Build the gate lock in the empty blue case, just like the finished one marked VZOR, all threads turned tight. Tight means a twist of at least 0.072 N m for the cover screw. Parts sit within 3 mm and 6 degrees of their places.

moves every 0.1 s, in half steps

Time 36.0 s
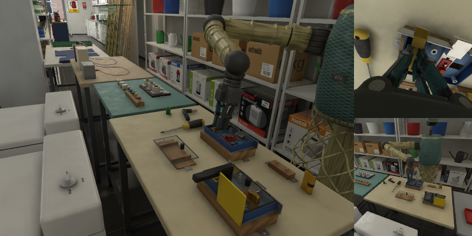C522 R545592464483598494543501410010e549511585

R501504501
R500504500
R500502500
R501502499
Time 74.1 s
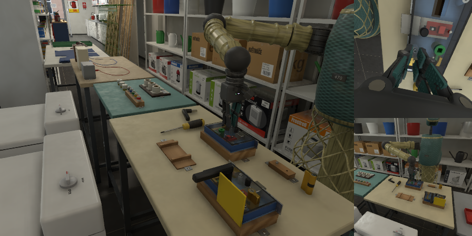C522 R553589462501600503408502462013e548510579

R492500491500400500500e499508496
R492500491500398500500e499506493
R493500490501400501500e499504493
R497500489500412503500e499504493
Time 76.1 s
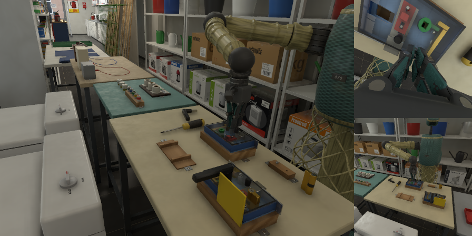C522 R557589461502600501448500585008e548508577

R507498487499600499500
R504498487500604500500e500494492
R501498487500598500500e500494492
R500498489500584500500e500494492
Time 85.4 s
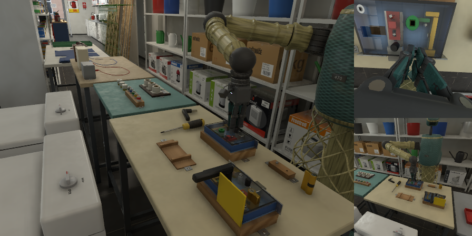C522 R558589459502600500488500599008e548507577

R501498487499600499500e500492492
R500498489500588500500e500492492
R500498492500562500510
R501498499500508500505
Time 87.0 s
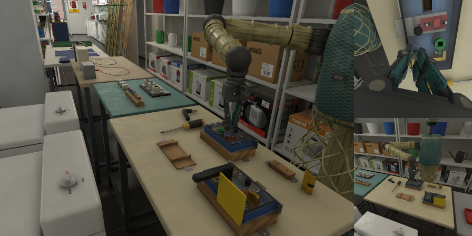C522 R554589462501600502401502489013e548510579

R489500497500402500500
R489500494501400501500
R489498491501398501500e499506493
R493500490500398500500e499510496
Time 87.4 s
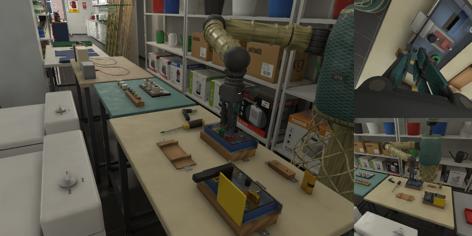C522 R551589461499600503435502424013e548511578

R496500490500400500500e499508493
R496498490500412500500e499504493
R499500490500434500500e499504493
R500502494500466500500
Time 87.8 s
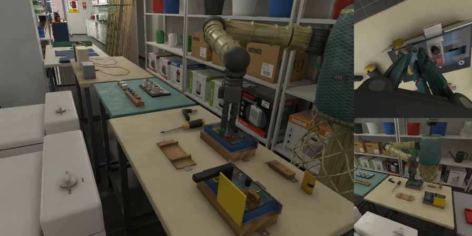C522 R551589459499600502486502401013e547512577

hold
R500502500500498500500
hold
hold
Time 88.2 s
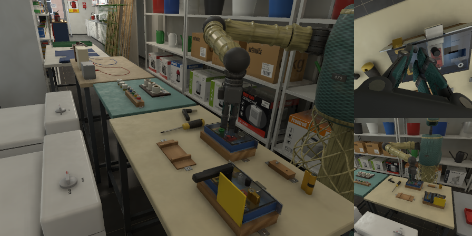C522 R551589459499600502488502401013e547512577

R500498500500502500487
hold
hold
hold
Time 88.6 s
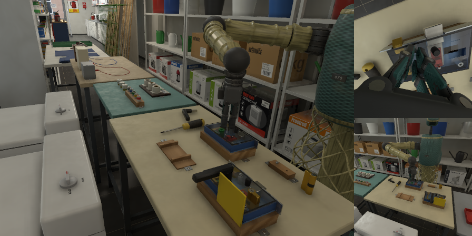C522 R551589459499600502487502401008e547512577

hold
R501500501500520500500
R503500506500548500500
R504500507500574500500
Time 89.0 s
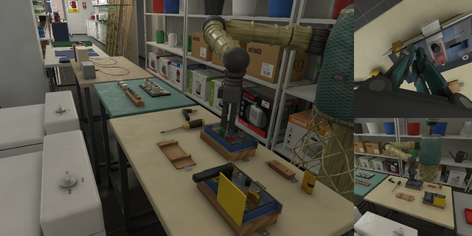C522 R551589460499600502464502407008e548512577

R507500510500592500500e501498507
R510500510500602500500e501498507
R511500509500602500500e501498507
R511500506500600500500e501496504
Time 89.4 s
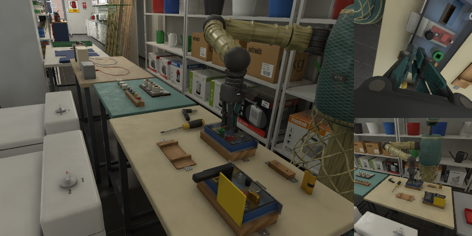C522 R553589462500600502411501455008e548511579

R513500504500600500500e501494501
R513500501501600499500e500496503
R513500499501600499500e500496500
R513500496500600500500e500496500
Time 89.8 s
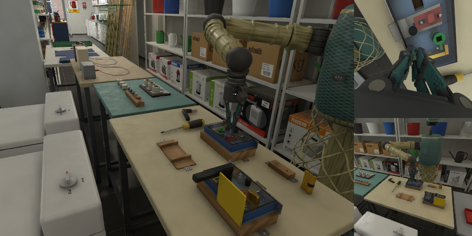C522 R555589462502600503404501528008e548510579

R511500494500600500500e500496497
R511500492500600500500e500492497
R510500490499600499500e500494494
R509500489499598499500e500494494
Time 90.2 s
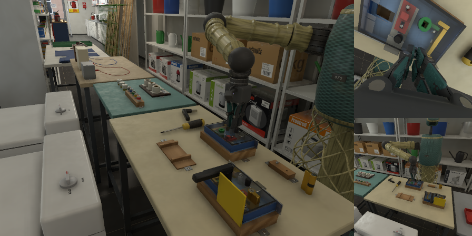C522 R557589461502600501448500586008e548509578

R506500489500600500500e500494492
R504500487500602500500e500494492
R501500487500602500500e500492492
R500500489499592501500e500492492
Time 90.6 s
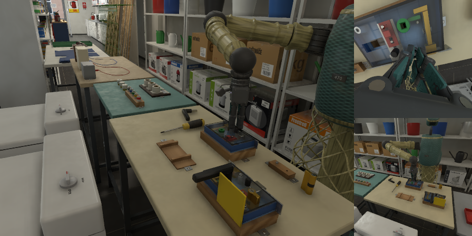C522 R558589458502600500520500598008e548507576

R499498490499576501510e500494494
R500498494500548500505
R500498497
R501498501500480500500
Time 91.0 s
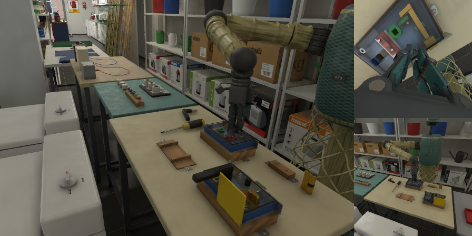C522 R558589457501600499546500589013e548506575

R503498506500448500500
R501500510500422500500
R501500513500406500500e500510511
R499500513500400500500e499518516
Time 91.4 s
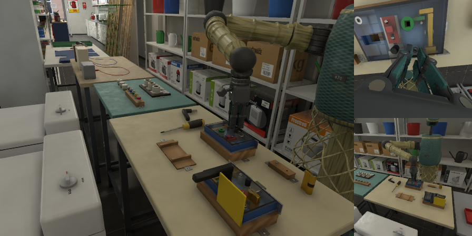C522 R558589459502600500487500599013e548507576

R497500511500398500500
R496500510500398500500
R494500508500400500500e500510508
R491498508500402500500
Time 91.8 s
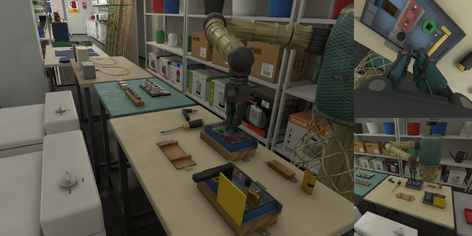C522 R557589461502600501429501570013e548509579

R490500507500400500500
R489500503500400500500e500506503
R489500500500400500500e500506500
R489500500500400500500e499510499
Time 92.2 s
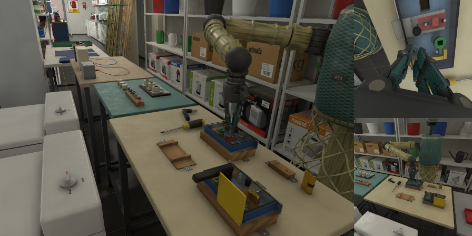C522 R554589462501600502400502495013e548510579

R487498499501400501500e499506496
R487500496501400501500e499504496
R490500493500400500500e499506493
R493498490500398500500e499504493
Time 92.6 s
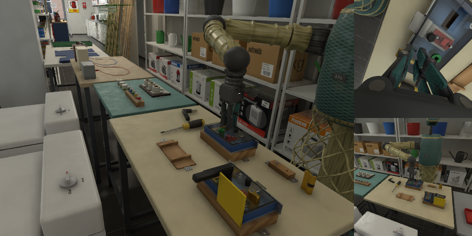C522 R552589461500600503424502435013e548512579

R494500489500398500500e499504493
R496500490500410500500e499506493
R497500492500426500500
R500502494500456500500
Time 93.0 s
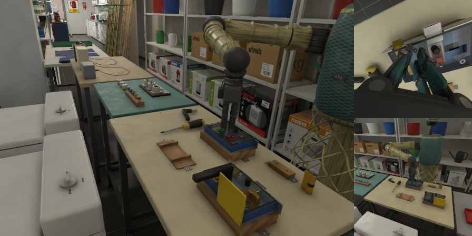C522 R551589459499600502484502401013e547512577

R500502497500484500500
hold
hold
hold
R501500499500500500487
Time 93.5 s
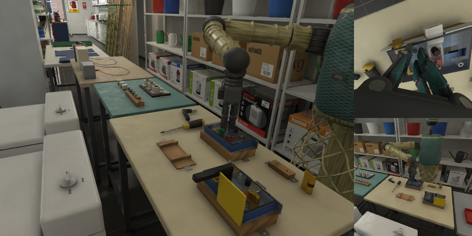C522 R551589459499600502487502401013e547513577

hold
R500500500
hold
R501500501500512500500
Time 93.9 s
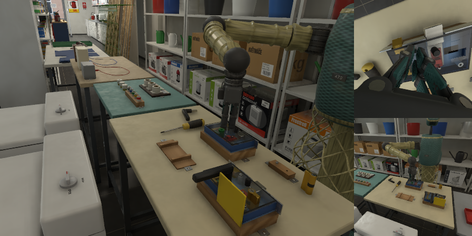C522 R551589459499600502487502401008e547513577

R501500504500540500500
R503500508500568500500
R506500508500588500500e501500507
R507500510500598500500e501500507
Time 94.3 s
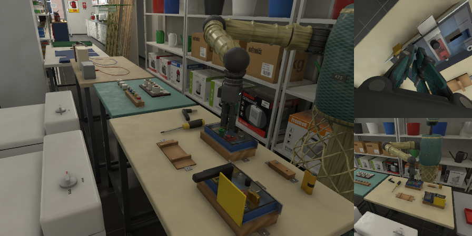C522 R551589461500600502445502416008e548512578

R510500507500602500500e501496504
R511500506500600500500e501494504
R513500504500600500500e501494501
R514500503501600499500e500498503
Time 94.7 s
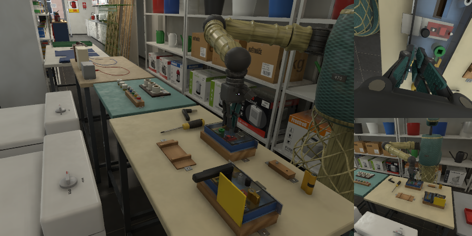C522 R553589462500600502403501476008e548511579

R514500500501600499500e500498500
R514500497500600500500e500498500
R513500496500600500500
R513500493499600499500
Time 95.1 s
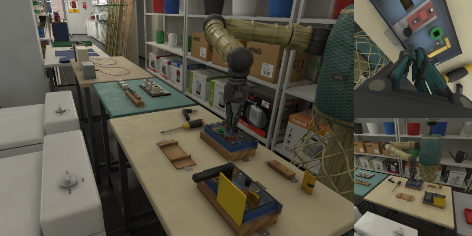C522 R556589462501600502412500548008e548510579

R511500492499600499500
R509500489499598499500e500494492
R507500487500598500500e499500493
R504500487500602500500
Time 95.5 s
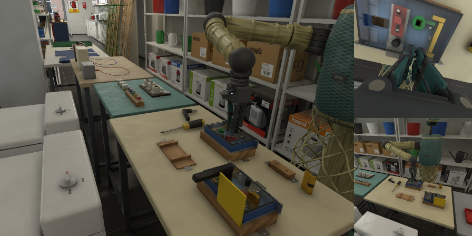C522 R558589460502600501468500595008e548508577

R503500486499604499500
R501500487499596499500
R500498489500582500500e500494494
R499498493500556500510e500498497
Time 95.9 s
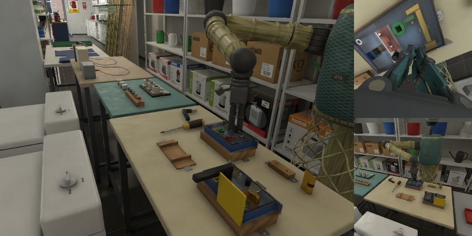C522 R558589458502600500530500595008e548506575

R501496496499526499505
R503496500500492500500
R503498506500458500500
R500500508500430500500e500508511
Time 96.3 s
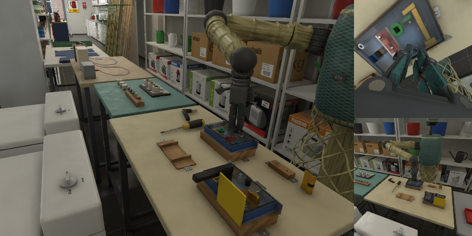C522 R558589457502600500534500594013e548506575

R500500511500410500500
R501500513500402500500
R500498511500398500500e500510511
R496498510500398500500e499516513
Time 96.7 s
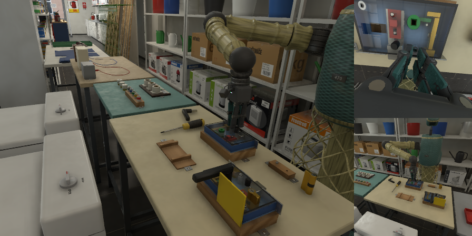C522 R558589460502600501465500594013e548508577

R493500510500398500500
R491502508500400500500
R492502506500400500500
R489498506500398500500e500510503
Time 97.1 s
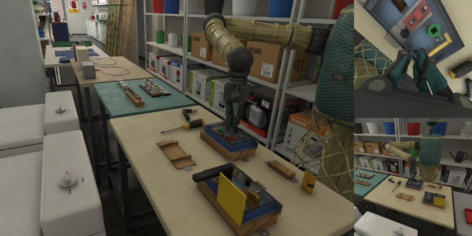C522 R556589462502600502411501545013e548509579

R487498504500398500500e500510503
R487500501500400500500e500506500
R489500497500400500500e499506496
R489500494500398500500e499506496
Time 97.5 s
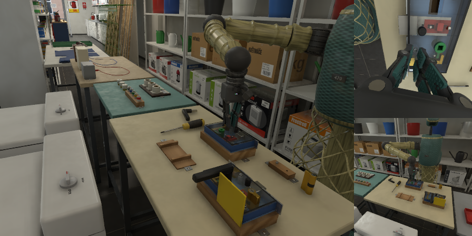C522 R554589462501600503402502481013e548511579

R489500494500398500500e499506493
R492500494500408500500e499508493
R494498492500422500500
R499502493500448500500
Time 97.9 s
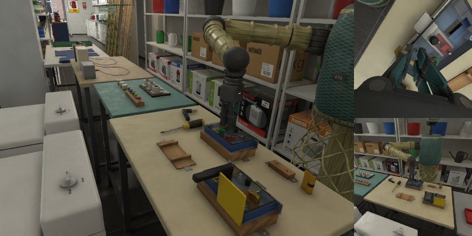C522 R551589461500600503443502418013e548512578

hold
R500502500
R500502500
hold
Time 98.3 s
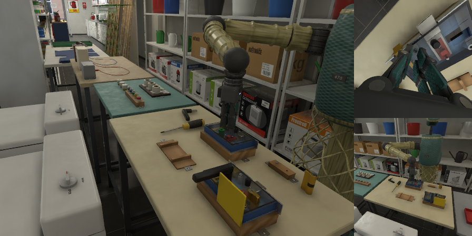C522 R551589461500600503451502413013e548512578

hold
R501500499500500500487
hold
hold
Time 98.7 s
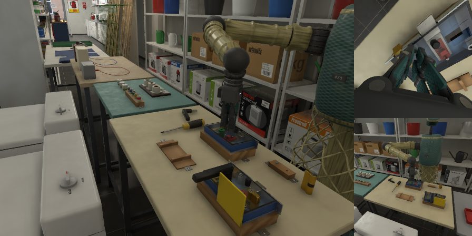C522 R551589460500600503451502413008e548512578

hold
R501500501499508501500
R503500503500534500500
R506500506500562500500
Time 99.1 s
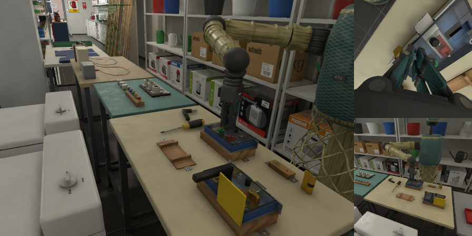C522 R551589461500600502437502422008e548512578

R508500506500584500500e501498504
R510500507500596500500e501498504
R513500504500600500500e500500506
R514500503501600499500e500498503
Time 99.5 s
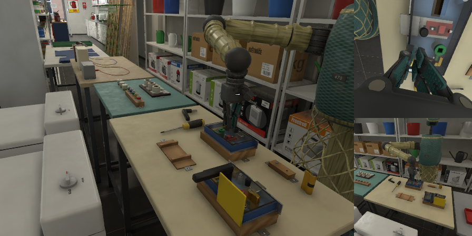C522 R553589462500600502404501473008e548511579

R514500500501602499500e500498500
R513500499500602500500
R513500496500600500500
R513500493499600499500
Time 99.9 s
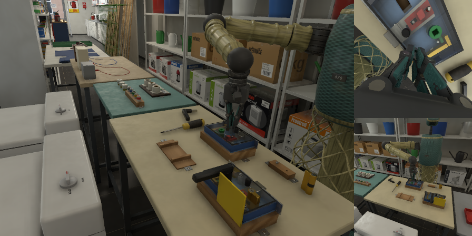C522 R556589462502600502416500554008e548510579

R511500492499602499500e500498497
R510500490499602499500e500500494
R509500489500602500500e500494492
R504500487500602500500e499496490
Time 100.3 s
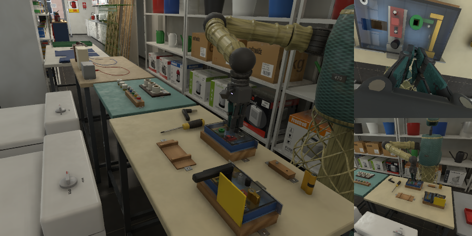C522 R558590460502600501476500597008e548509577

R501500487500602500500
R499500487499596499500
R499498490499582499500
R499498493500560500510
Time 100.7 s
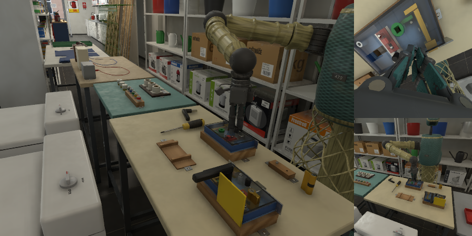C522 R558590457502600500540500592008e548507575

R499496496499532501505
R501496499499498501500e500506506
R503498506499462499500
R503500508500432500500
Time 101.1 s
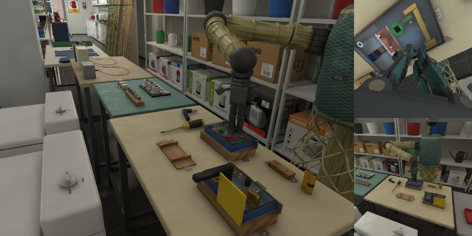C522 R558589458502600499530500595013e548507575

R501498510500412500500
R503498511500400500500e500510508
R499498513500398500500e500512511
R494500511500398500500e500510508
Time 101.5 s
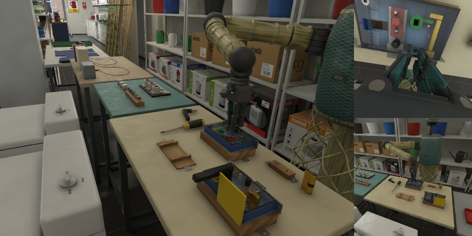C522 R558589460502600500458501591013e548508578

R493500510500396500500e500508508
R493500510500396500500e500510506
R490500507500398500500e500506506
R489500506500398500500e500506500
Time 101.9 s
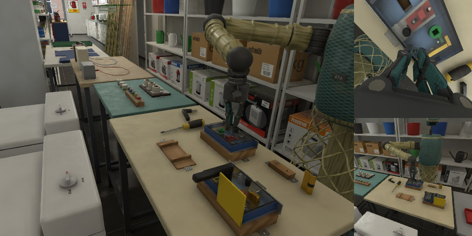C522 R556589462502600502407501536013e548510579

R487500501501396501500e499508501
R489500500501396501500
R489500497500404500500
R490500496500418500500
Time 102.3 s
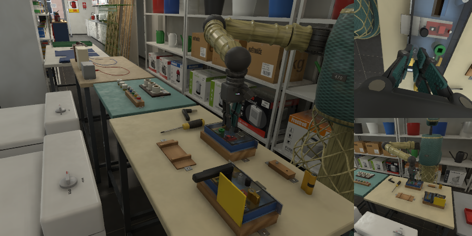C522 R553589462501600503406502465013e548511579

R494500497500440500500e500504497
R499502499500470500500
R500504500
hold
hold
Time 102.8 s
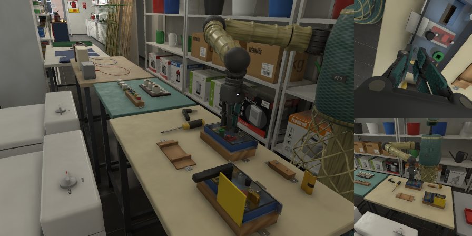C522 R552589462500600503415502447013e548512579

hold
hold
R500502500
hold
hold
R500502500500500500487
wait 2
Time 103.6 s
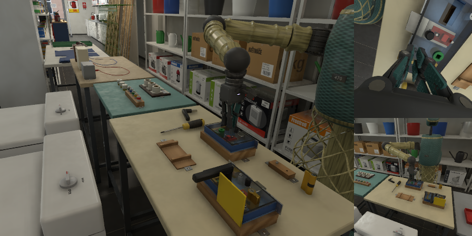C522 R552589462500600502415501447008e548512579

hold
R501502501501514501500
R506502503501540501500
R508502503500566500500e500502503
